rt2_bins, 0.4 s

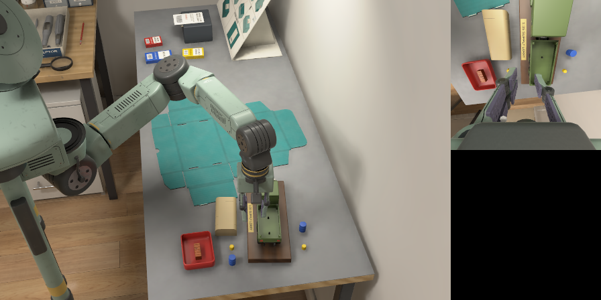R 602 -275 126, 0 0 -100, 88 -47 0, 33. Base. Camera 145 -1025 1183, 33 64 -69, 88 -47 -2

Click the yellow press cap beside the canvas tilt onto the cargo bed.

0 87 136 89 129 128 130 208 128 128 128
